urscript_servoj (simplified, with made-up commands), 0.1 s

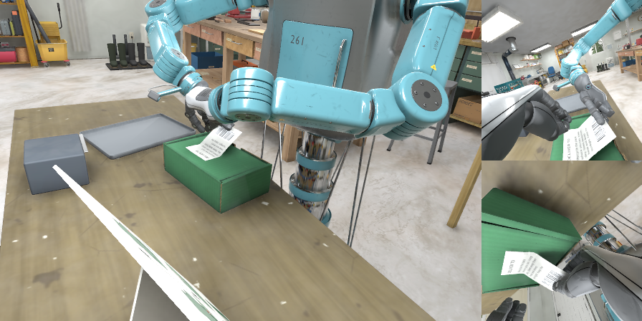R joints 67 50 -92 108 124 -42 152, 373 -41 111, 22 97 -10, -65 7 -76, 0, tips 15 42 124, 17 52 126, 7 44 63. L joints 55 16 -51 72 103 -71 -39, 446 -34 137, -40 -39 -83, -19 92 -34, 0, tips 13 -42 122, 23 -50 126, 3 -51 126. Torso joints 369. Base. Camera 898 458 404, -67 -58 -46, -68 73 6
right: servoj([1.1645, 0.8797, -1.6018, 1.8931, 2.1599, -0.7315, 2.6609])
right: rq_move(255)
right: set_thumb([0.015, 0.042, 0.124])
right: set_index([0.017, 0.052, 0.126])
right: set_middle([0.007, 0.044, 0.063])
left: servoj([0.9666, 0.2742, -0.8949, 1.2632, 1.7999, -1.2377, -0.6871])
left: rq_move(255)
left: set_thumb([0.013, -0.042, 0.122])
left: set_index([0.023, -0.050, 0.126])
left: set_middle([0.003, -0.051, 0.126])
set_torso([0.369])
set_base([0.000, 0.000, 0.0000])

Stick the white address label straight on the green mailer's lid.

right: servoj([1.1815, 0.8854, -1.6023, 1.9047, 2.1181, -0.7090, 2.6587])
right: set_thumb([0.016, 0.051, 0.121])
right: set_index([0.018, 0.043, 0.122])
right: set_middle([0.006, 0.044, 0.063])
left: servoj([0.9736, 0.2579, -0.8927, 1.2183, 1.8030, -1.2455, -0.7163])
left: set_thumb([0.014, -0.043, 0.122])
left: set_index([0.023, -0.049, 0.126])
left: set_middle([0.003, -0.051, 0.125])
